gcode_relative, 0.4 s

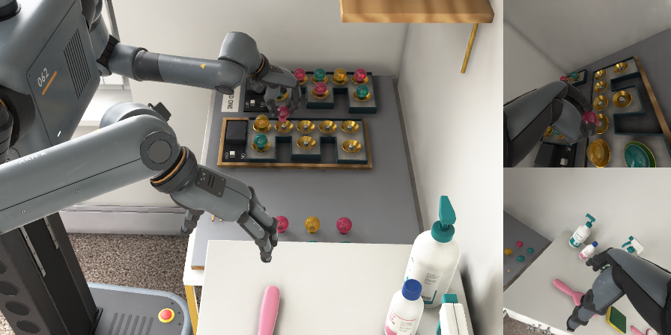R 450 -240 1161, -1 -1 -100, 100 1 -1, 96, tips 17 -13 122, 29 106 123, 6 107 125, -18 107 121. L 458 369 876, 0 -1 -100, -82 -57 1, 23, tips 17 -28 123, 25 -68 125, 6 -68 124, -14 -43 56. Camera 586 -766 1850, -13 68 -72, 99 15 -3

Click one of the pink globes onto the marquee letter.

T2 G91 G1 X0.5 Y10.0 Z-4.5 A0.2 B0.4 C0.9 S8.3
